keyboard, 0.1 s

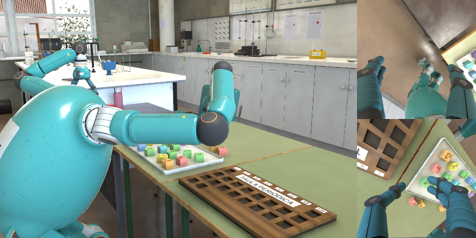R 105 341 1216, -18 97 18, -90 -23 37, 44, tips 0 -31 146, 12 30 147, -12 30 147. L -480 273 1693, -1 100 1, 97 1 -25, 126, tips 0 75 145, 12 -74 147, -12 -74 147. Base. Camera 1251, -1 23 97, 100 2 0

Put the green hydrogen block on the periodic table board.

R> a4 f4 w14 k1 q4 l1
